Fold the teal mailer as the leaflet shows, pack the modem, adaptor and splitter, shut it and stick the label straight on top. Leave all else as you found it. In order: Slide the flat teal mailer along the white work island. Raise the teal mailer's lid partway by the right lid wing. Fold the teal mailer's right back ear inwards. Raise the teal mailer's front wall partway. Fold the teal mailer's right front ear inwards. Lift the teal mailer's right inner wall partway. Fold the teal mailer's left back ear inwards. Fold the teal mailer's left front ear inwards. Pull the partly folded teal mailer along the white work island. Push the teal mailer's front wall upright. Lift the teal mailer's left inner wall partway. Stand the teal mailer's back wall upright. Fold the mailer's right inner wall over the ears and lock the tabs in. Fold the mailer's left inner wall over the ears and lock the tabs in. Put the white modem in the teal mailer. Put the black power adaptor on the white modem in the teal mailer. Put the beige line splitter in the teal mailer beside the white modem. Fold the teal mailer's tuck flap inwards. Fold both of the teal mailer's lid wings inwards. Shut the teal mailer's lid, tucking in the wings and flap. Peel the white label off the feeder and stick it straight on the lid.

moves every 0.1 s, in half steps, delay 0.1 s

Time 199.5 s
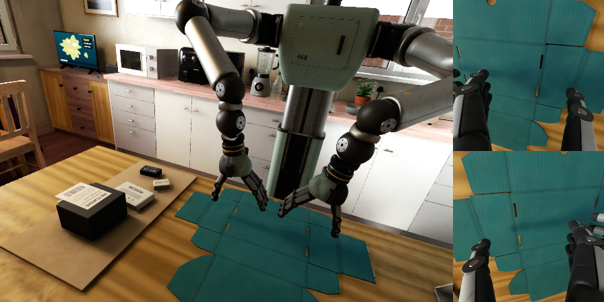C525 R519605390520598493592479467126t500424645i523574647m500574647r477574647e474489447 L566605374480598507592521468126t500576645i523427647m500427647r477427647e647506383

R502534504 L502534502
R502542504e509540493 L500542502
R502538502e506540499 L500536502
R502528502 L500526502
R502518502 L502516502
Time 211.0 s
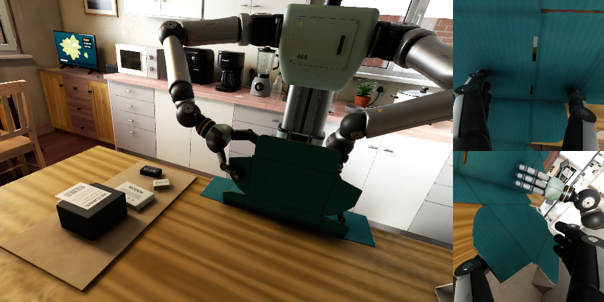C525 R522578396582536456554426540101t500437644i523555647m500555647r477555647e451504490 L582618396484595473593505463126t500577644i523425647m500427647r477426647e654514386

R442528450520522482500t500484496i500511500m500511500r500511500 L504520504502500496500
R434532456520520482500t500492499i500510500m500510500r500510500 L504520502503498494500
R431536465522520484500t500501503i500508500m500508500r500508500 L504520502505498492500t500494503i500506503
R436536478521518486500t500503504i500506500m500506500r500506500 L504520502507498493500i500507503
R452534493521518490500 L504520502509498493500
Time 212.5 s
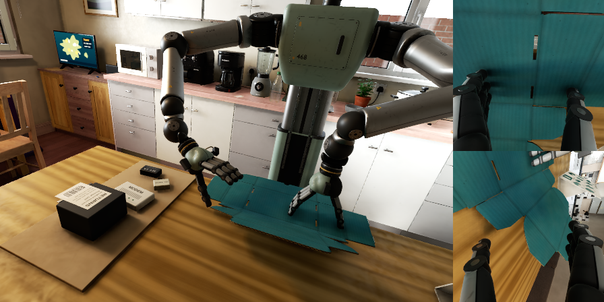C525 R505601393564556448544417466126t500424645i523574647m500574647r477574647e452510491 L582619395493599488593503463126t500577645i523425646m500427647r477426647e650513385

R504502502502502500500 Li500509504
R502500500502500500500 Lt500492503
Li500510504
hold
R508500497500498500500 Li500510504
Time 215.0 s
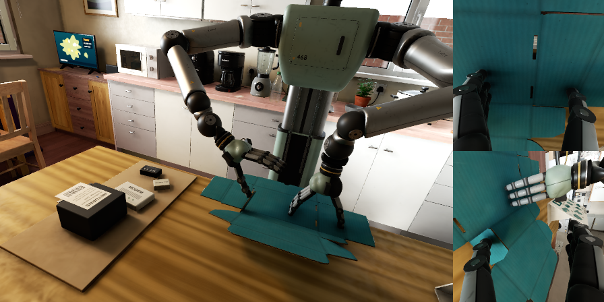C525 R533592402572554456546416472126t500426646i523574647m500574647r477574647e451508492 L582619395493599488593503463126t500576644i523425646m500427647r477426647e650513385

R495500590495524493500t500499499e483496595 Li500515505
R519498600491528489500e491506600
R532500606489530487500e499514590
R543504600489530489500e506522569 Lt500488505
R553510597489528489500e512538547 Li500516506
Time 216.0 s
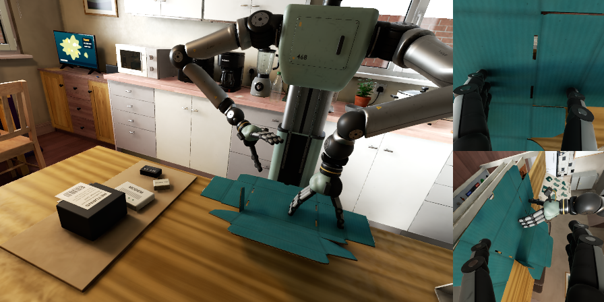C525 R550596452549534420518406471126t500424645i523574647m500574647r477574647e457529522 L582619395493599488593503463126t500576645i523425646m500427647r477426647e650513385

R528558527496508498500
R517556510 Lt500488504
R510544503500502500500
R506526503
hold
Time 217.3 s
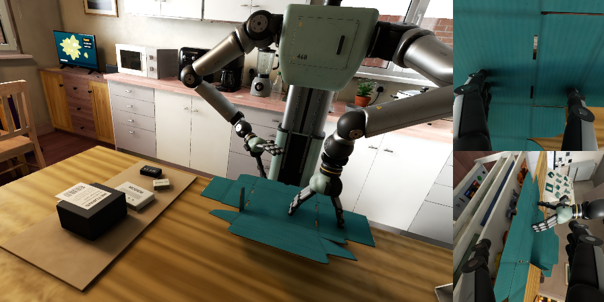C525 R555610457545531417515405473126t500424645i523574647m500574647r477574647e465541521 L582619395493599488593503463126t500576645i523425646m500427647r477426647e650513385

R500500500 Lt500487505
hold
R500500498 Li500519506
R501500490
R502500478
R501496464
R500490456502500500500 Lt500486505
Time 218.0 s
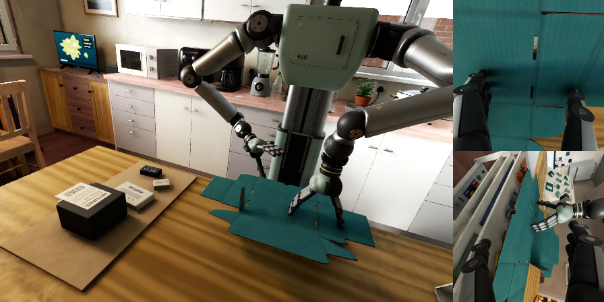C525 R555610454545531416515405473126t500424645i523574647m500574647r477574647e465541520 L582619395492599488593503463126t500576645i523425646m500427647r477426647e650513385

R502472460506498503500
R503454470510494505500e472464481 Li500520506
R503440468511490507500t500501501
R502434460513484509500
R499438448513478511500t500506503
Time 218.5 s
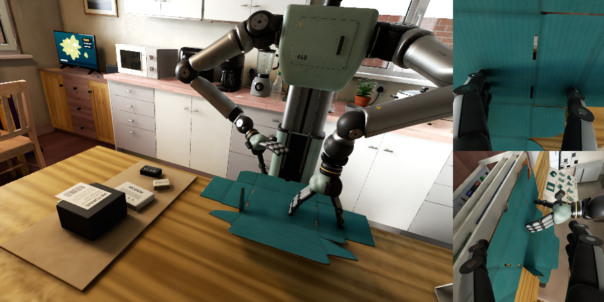C525 R555600445548540422520408465126t500419642i523574647m500574647r477574647e457530515 L582618395493599488593503464126t500576645i523425646m500427647r477426647e650513385

R496450437513474511500t500508504
R495464429513472513500t500509505
R493480429511472513500t500509504
R492492439507476511500t500509504e491464443 Li500521506
R494498459503486506500t500509504 Li500521505
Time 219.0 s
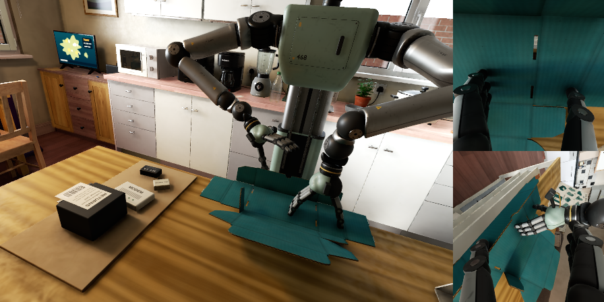C525 R554591429559555441538416461126t500422644i523574647m500574647r477574647e452516504 L582618395493599488593503464126t500576645i523425646m500427647r477426647e650513385

R500498498498500500500t500508503
R507500537493512493500
R508510563487520491500
R501520570487518491500t500502501
R486528561492504495500 Li500521506
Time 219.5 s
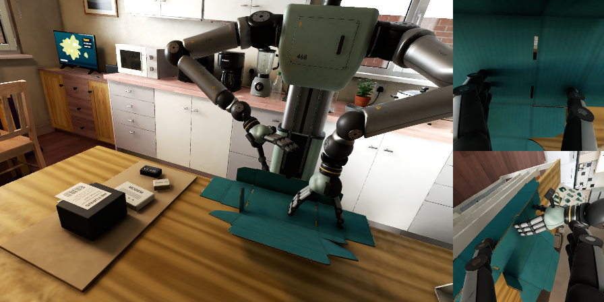C525 R554592436557550435533414462126t500430647i523574647m500574647r477574647e453520513 L582619395493599488593503464126t500576645i523425646m500427647r477426647e650513385

R470532545498490500500t500499499
R454532536504476504500t500496498
R443528533507466509500t500495498
R433522528509464509500
R431516526509468509500 Li500522507
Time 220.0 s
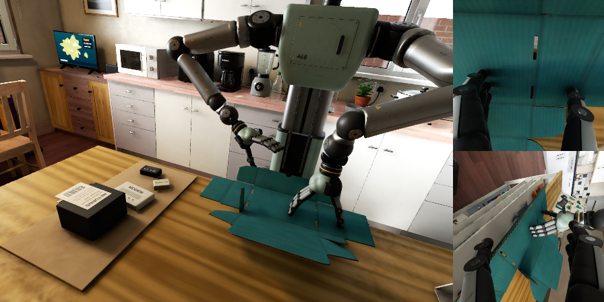C525 R543600448566553446541415468126t500426646i523574647m500574647r477574647e450510521 L582619395493599488593503464126t500576645i523425646m500427647r477426647e650513385

R444508519505476507500 Lt500485505
R461504510504484504500
R482502504504492502500
Lt500485504
hold
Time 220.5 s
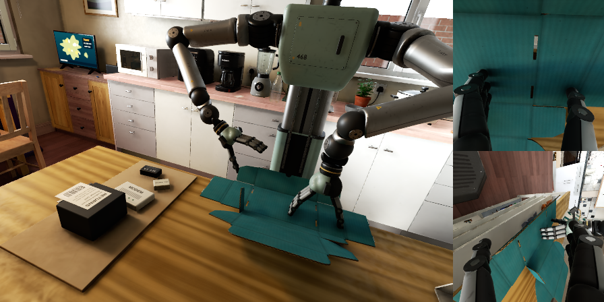C525 R531602452571557460550418472126t500425645i523574647m500574647r477574647e449505524 L582618395493599488593503464126t500576645i523426647m500427647r477426647e650513385

hold
hold
R510500497500498500500 Li500523506
R517502492e498506478 Lt500485505
R524502482
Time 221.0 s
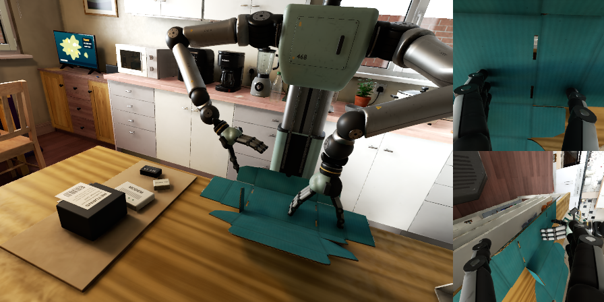C525 R533603451572557460550418472126t500425645i523574647m500574647r477574647e449505521 L582618395492599488593503464126t500576644i523426647m500427647r477426647e650513385

R527498472
R516488461
R503476450 Lt500486506
R504466438
R514462433
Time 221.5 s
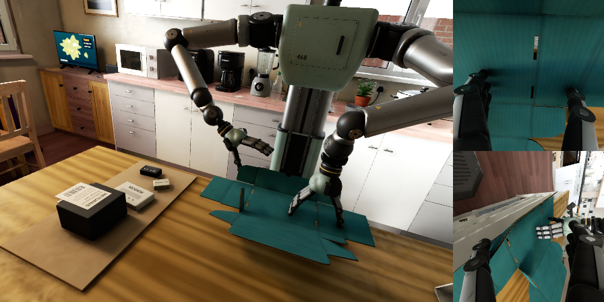C525 R536598440572557460550418472126t500424645i523574647m500574647r477574647e449507514 L581618395492599488593503464126t500575645i523426647m500427647r477426647e650513385

R536466437496500498500
R557476449495500493500
R571492473495500489500t500501500e511530451 Lt500486504
R575506491493500487500e514536457
R560518508493500489500
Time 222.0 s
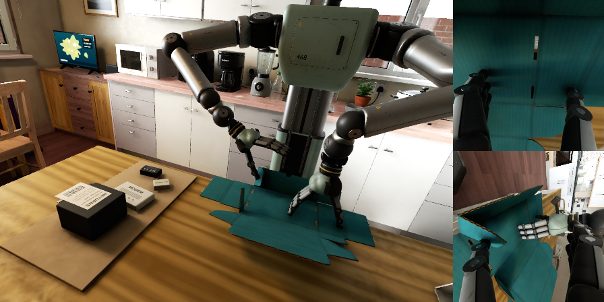C525 R550594428575551458544414475126t500424644i523574647m500574647r477574647e451513501 L581618395493599488593503464126t500575645i523426647m500427647r477426647e650513385

R541518514495500491500 Lt500487504i500522505
R506504505498500498500
R473488493502500504500
R440482494505500511500
R417486506507500513500
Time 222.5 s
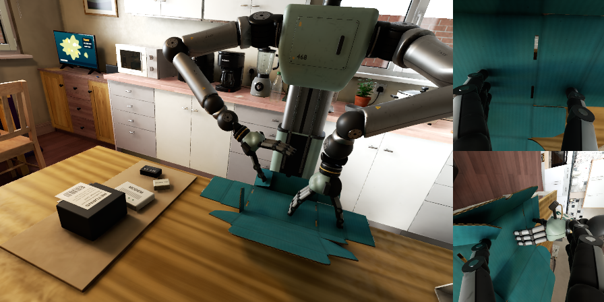C525 R548594429575551458545414476126t500425645i523574647m500574647r477574647e450512503 L581618395493599488593503464126t500575645i523426646m500427647r477426647e650513385

R405496525
R402506541
R405510547498500496500
R405510549495500489500 Li500521506
R403510549493500487500 Lt500487504
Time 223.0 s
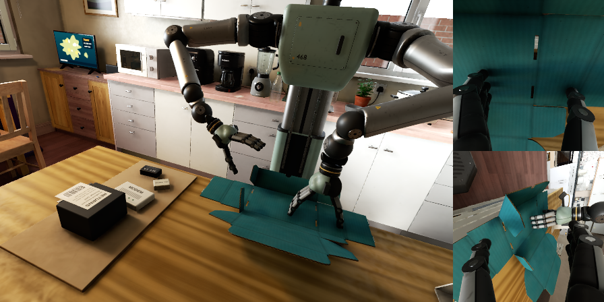C525 R521595440575550458544414475126t500425645i523574647m500574647r477574647e449503522 L581618395493599488593503464126t500575645i523426646m500427647r477426647e650513385

R405512547493498489500
R420524539495498491500
R435538528497500492500
R459552512e499524468 Lt500488505i500522507
R482560500
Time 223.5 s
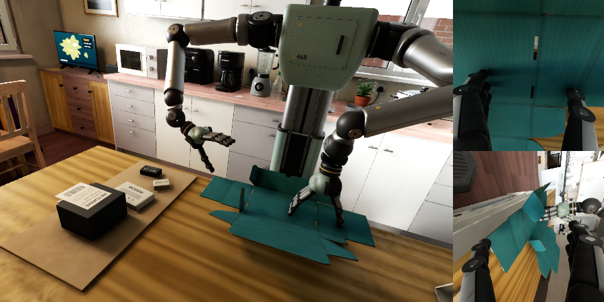C525 R501604450579542456537409479126t500425645i523574647m500574647r477574647e449504524 L581618395493599488593503464126t500575645i523426646m500427647r477426647e650513385

R507548489
R528536485 Lt500488504i500521506
R538520480
R540510480
R534504485 Lt500489504
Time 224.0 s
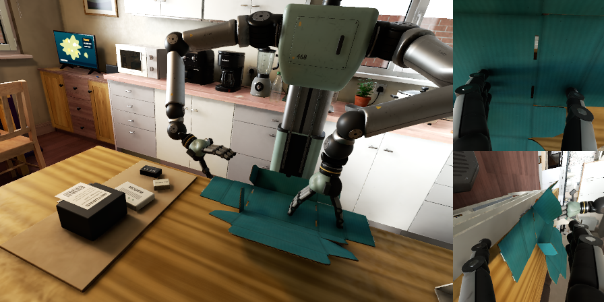C525 R507612445579542456537409480126t500425645i523574647m500574647r477574647e450511516 L581618395492599488593503464126t500575645i523427647m500427647r477426647e650513385

R523502492 Li500520506
R511502495 Li500520506
R504500498 Li500520505
hold
hold
R502484500 Lt500489504i500519505
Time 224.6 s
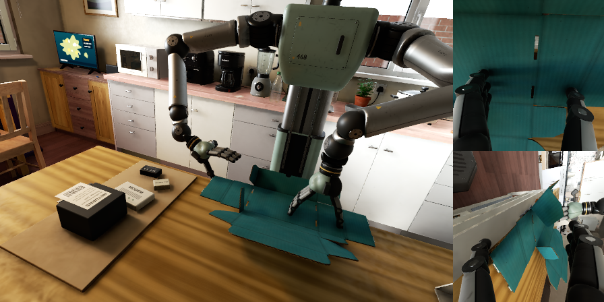C525 R510613444579542456537409479126t500425645i523574647m500574647r477574647e450512515 L581618395492599488593503464126t500576645i523427647m500427647r477426647e650513385

R500466498 Lt500490504
R501446492 Li500519505
R502428484
R505418468
R510420455 Lt500490503
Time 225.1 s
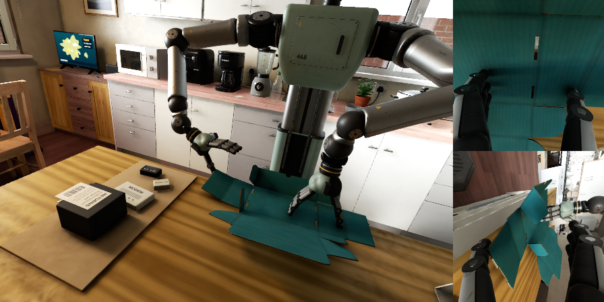C525 R509600442579543456537410479126t500424645i523574647m500574647r477574647e449504522 L581618395492599488593503464126t500576645i523427647m500427647r477426647e650513385

R519422444 Li500518505
R530426443
R545432450t500500501
R558440457e496492476 Li500518505
R572450465t500502501e497496470
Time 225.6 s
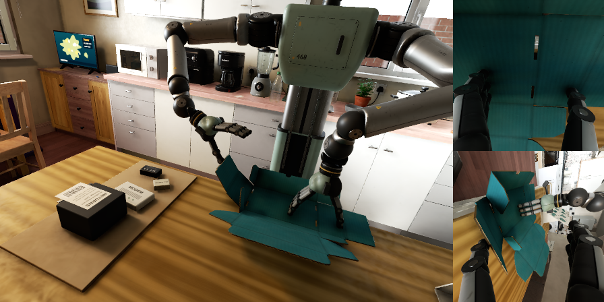C525 R517580427579543456537410479126t500422644i523574647m500574647r477574647e448500519 L581618395492599488593503464126t500576645i523427647m500427647r477426647e650513385

R581456468e497502464 Li500517505
R583470472t500503501
R575482477t500503501
R537494489
R494502503
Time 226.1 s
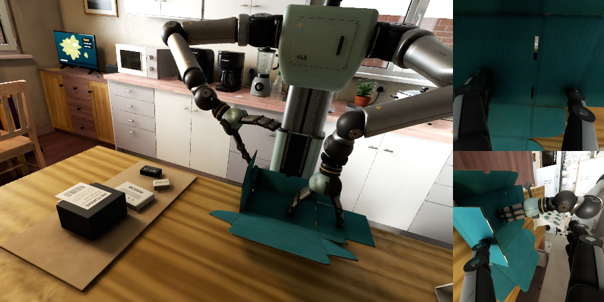C525 R536571420579543456537410479126t500424645i523574647m500574647r477574647e448502510 L581618395492599488593503464126t500576645i523427647m500427647r477426647e650513385

R448512517
R419524528 Lt500491504
R412538534
R416546536
R428534537t500499500 Li500516504
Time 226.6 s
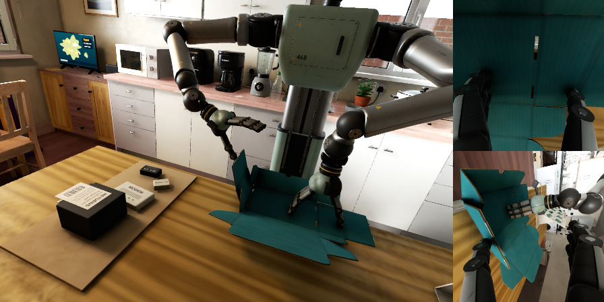C525 R519578426579542456537409480126t500425645i523574647m500574647r477574647e448500520 L581618395492599488593503464126t500576645i523427647m500427647r477426647e650513385

R436514538500498502500
R455490532497492506500 Lt500491503
R476472520495486512500
R501470512495480516500
R518476506494476520500
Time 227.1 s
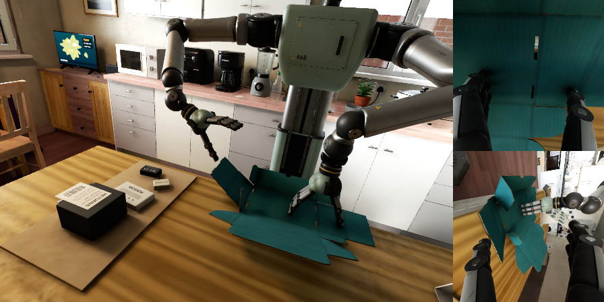C525 R506578435580546461543411485126t500424645i523574647m500574647r477574647e449496527 L581618395493599488593503464126t500576645i523427646m500427647r477426647e650513385

R516486502497484514500 Li500516505
R508494501500494504500
R502498500 Lt500492503
Li500516506
R504498500500498502500
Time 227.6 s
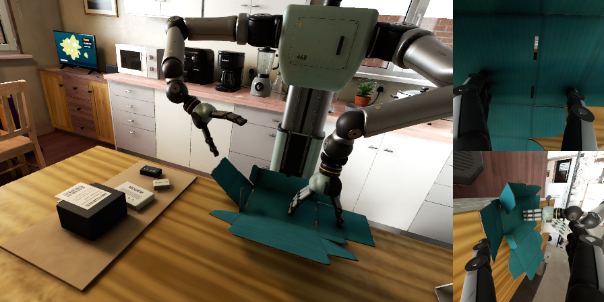C525 R508575436580551467551414492126t500424645i523574647m500574647r477574647e448496526 L581618395493599488593503464126t500575645i523426646m500427647r477426647e650513385

R514490501495488510500
R524480504492478517500 Li500515505
R527478507492472521500
R530478505492472523500e495484469
R532484503492472521500e494488461
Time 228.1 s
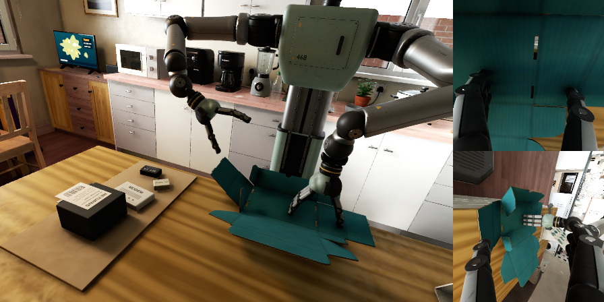C525 R513572437577560478562422506126t500424645i523574647m500574647r477574647e448493521 L581618395492599488593503464126t500575645i523426647m500427647r477426647e650513385

R532492503494470522500 Lt500493503
R534502501494470522500
R536510497494470520500 Li500515504
R537516495494470520500 Li500514504
R537516495494470520500
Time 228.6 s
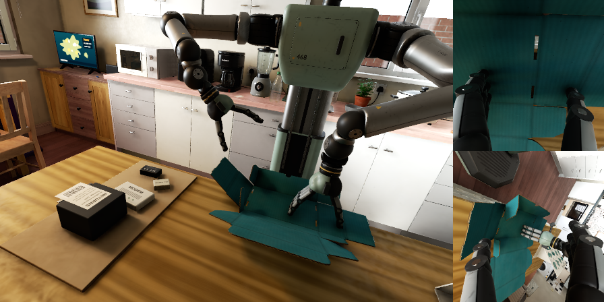C525 R521572437568573494571436530126t500424645i523574647m500574647r477574647e447493506 L581618395492599488593503464126t500576645i523427647m500427647r477426647e650513385

R539516496494470520500
R539518496494470522500
R538518498492468521500
R538516498492470519500e520488421 Li500513504
R538518498494470520500 Lt500494503
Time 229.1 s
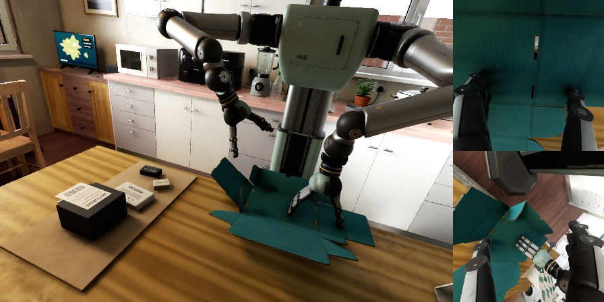C525 R530578437553585507569453554126t500424645i523574647m500574647r477574647e450491486 L581618395492599488593503464126t500575645i523427647m500427647r477426647e650513385

R539518496494470520500 Lt500494502
R538518498494470520500
R538516498492472519500
R538518498492470519500
R538518498494470522500 Lt500494502i500513504
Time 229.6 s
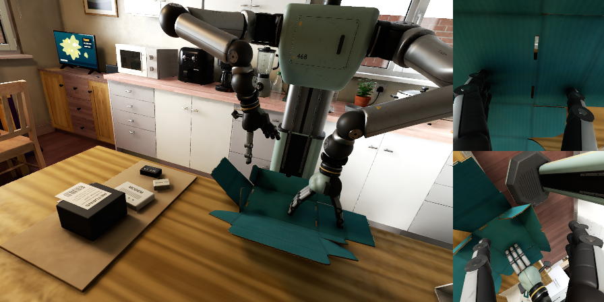C525 R540583436533593513558469575126t500424645i523574647m500574647r477574647e461490464 L581618395492599488593503464126t500576645i523427647m500427647r477426647e650513385

R538518498494470522500
R538518498494470520500 Li500512503
R536516499494472518500
R534516499494474518500 Li500512504
R524512498495482514500e553492453
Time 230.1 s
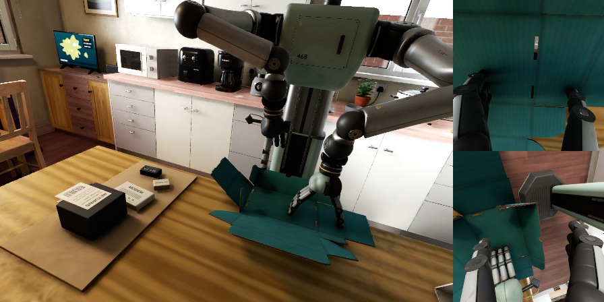C525 R549588435511598515539482591126t500424645i523574647m500574647r477574647e479490443 L581618395493599488593503464126t500576645i523426646m500427647r477426647e650513385

R516506500497488508500
R508502501498494504500
hold
hold
hold
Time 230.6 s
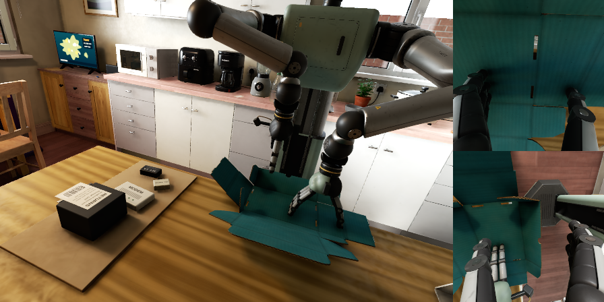C525 R552589435505599513532486594126t500424645i523574647m500574647r477574647e484488440 L582618395493599488593502464126t500575645i523426646m500427647r477426647e650513385

hold
Lt500495503i500513505
R500508500
R500526500498500502500
R498548498494500503500 Lt500496502
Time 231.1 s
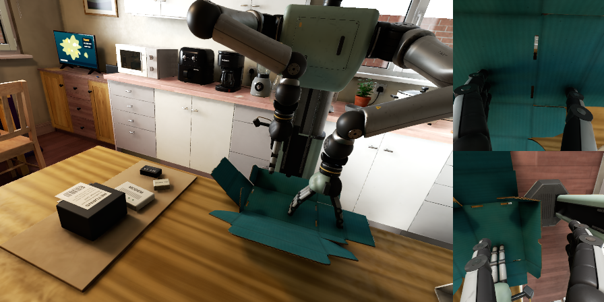C525 R552592435504599512532487594126t500424645i523574647m500574647r477574647e484490439 L581618395493599488593503464126t500575646i523426647m500427647r477426647e650513385

R498570496492500503500
R499580494494500501500 Lt500496501
R497578492496500502500
R495558485498500500500
R492532475
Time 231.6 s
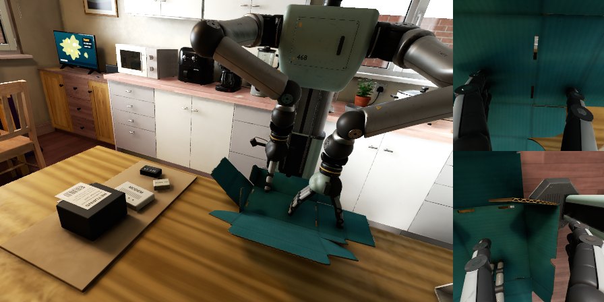C525 R551611433503600508532492594126t500424645i523574647m500574647r477574647e487503439 L582618395492599488593503464126t500575645i523426647m500427647r477426647e650513385

R489512467504500498500 Li500512504
R489494465508500497500
R489492465506500497500
R491500473i500496501m500496501r500496501
R495514485500500500500i500495502m500495502r500495502e509500495 Lt500496501i500512503
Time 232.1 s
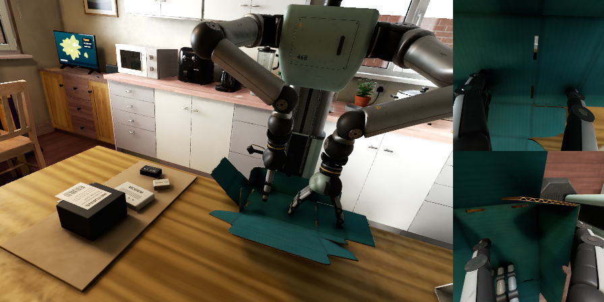C525 R548612425505599514532485594126t500424645i523578645m500578645r477578645e487502439 L582618395492599488593503464126t500576645i523426647m500427647r477426647e650513385

R498528496i500494502m500494502r500494502
R498536498i500492504m500492504r500492504 L508516505
R497538494i500489505m500489505r500489505 L508508505t500496502
R495532487i500485507m500485507r500486507 L508490505500502498500
R497522488i500484507m500483507r500483507 L506468503502502500500e507476495
